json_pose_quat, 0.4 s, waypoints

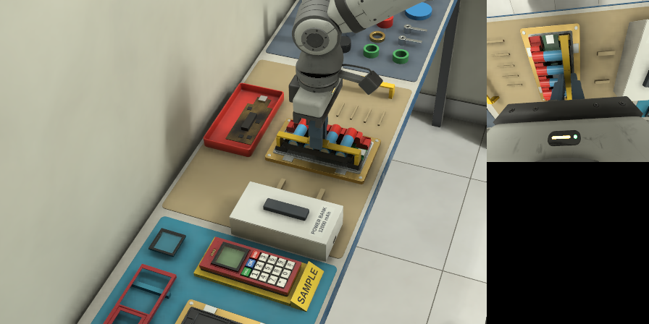R 616 66 56, 0 1 -100, 8 100 1, 11. Camera 387 948 896, 28 -66 -70, -95 -32 -7
{"arm": {"position": [0.616, 0.066, 0.056], "rotation": [0.001, 0.038, 0.999, 0.003], "gripper": 0.011}}

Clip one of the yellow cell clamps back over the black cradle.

{"arm": {"position": [0.616, 0.065, 0.057], "rotation": [-0.005, 0.038, 0.999, 0.000], "gripper": 0.026}}
